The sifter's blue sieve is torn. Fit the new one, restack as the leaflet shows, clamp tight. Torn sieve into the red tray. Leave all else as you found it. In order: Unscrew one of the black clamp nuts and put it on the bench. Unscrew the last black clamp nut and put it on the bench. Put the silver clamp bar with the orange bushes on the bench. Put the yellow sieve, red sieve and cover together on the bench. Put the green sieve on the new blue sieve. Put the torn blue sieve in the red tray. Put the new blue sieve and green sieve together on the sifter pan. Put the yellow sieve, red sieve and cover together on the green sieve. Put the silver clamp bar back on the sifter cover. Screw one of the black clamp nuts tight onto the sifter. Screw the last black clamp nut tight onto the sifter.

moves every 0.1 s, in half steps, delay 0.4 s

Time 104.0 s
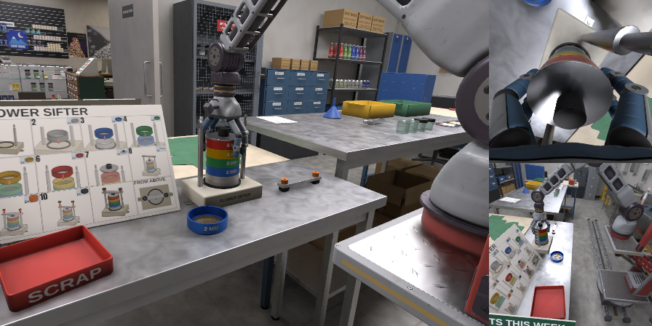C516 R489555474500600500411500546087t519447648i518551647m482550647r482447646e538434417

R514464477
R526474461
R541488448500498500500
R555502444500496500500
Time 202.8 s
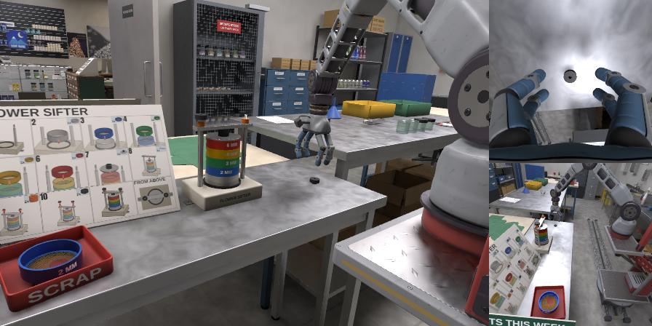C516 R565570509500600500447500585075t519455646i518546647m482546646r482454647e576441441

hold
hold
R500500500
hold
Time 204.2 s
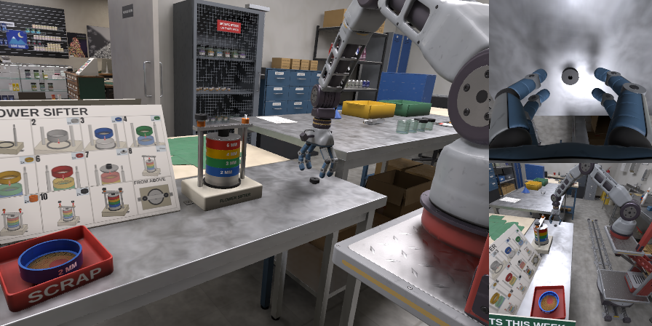C516 R568581511500600500441500581070t519458646i518543647m482543647r482457647e578449446

R500504500t500511500i500488500m500488500r500512500
Rt500511500i500488500m500488500r500512500
Rt500511500i500488500m500488500r500512500
Rt500502499i500497499m500497499r500503499
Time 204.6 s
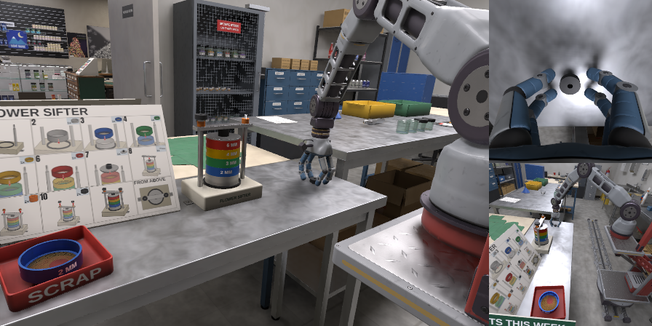C516 R568588511500600500441500581043t519471647i518531647m482529647r482470647e577454449

Rt500506498i500491497m500492497r500509497
Rt500508497i500487495m500487495r500513495
Rt500506498i500492497m500492497r500509497
Rt500505498i500493497m500492497r500508497
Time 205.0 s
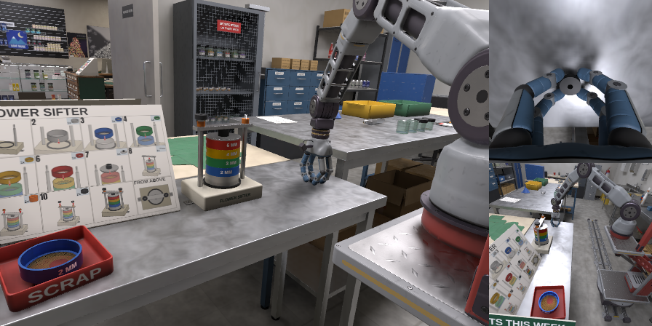C516 R568588511500600500441500581016t519485647i518517647m482516647r482484647e577454449

Rt499505498i500493497m500492497
Rr500508497
Rt499506498i500492497
R500498500m500491497r500509497
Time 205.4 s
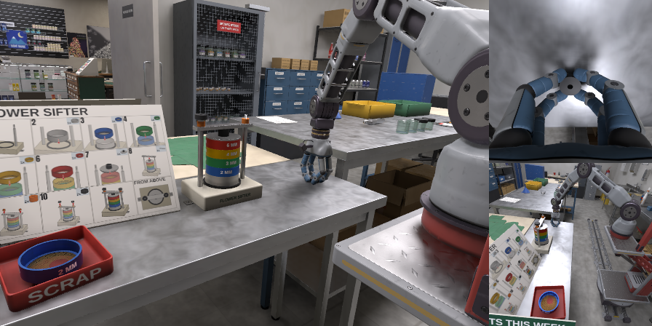C516 R568588511500600500441500581009t519487645i518512645m482512645r482488645e577454449

R500486500i500491497
R498468499500498500500r500509496
R491444496500488500500t500507497m500490496r500510496
R481426493500474500500i500490496
R464418483500448500500
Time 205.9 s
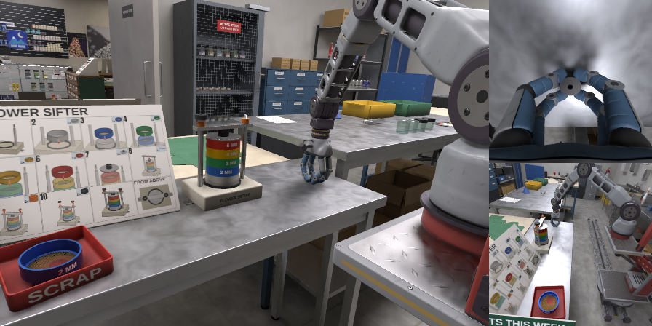C516 R568588511500600500441500581009t519487645i518512645m482512645r482488645e577454449

R445420476499422498500m500489496
R431420470499404498500t499508497i500489495m500488495r500511495
R425416470500396500500i500488495r500512495
R424414468498394501500
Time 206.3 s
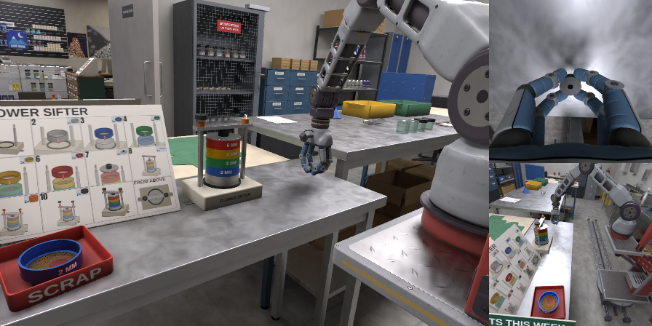C516 R566578510500600500434500575009t519488645i518512645m482512645r482488645e577447445

R424416468498392501500
R424416468500392500500
R423416466500392500500
R422420467500390500500
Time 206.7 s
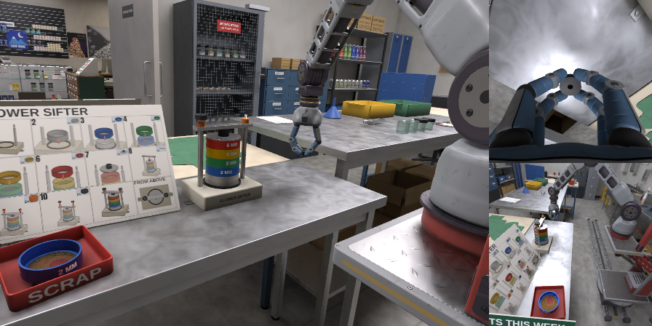C516 R553560505500600500402500519008t519488645i518512645m482512645r482488645e570435435

R420424467498390501500
R415428464498392501500
R412436463500394500500
R417448464500402500500
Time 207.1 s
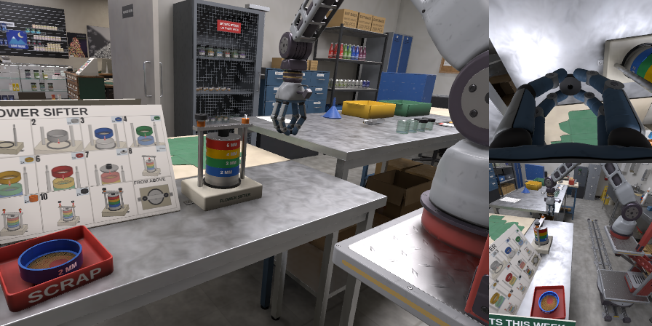C516 R536542498500600500418500443008t519488645i518512645m482512645r482488645e564426424

R426460467500414500500
R443480475498436501500
R460500483500456500500
R477520492500474500500
